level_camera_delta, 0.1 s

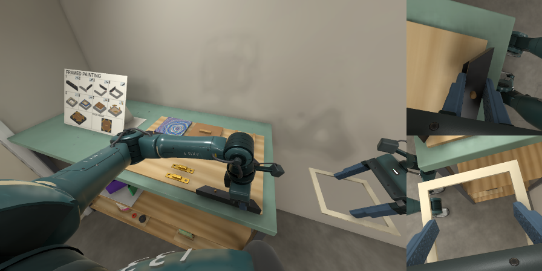R 394 363 209, -47 87 16, 33 0 94, 105. L 122 427 218, 20 98 -7, -33 0 -95, 24. Base. Camera 461, 0 62 78, 100 0 0

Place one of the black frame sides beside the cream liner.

R500500500500500500503 L500500500500500500510
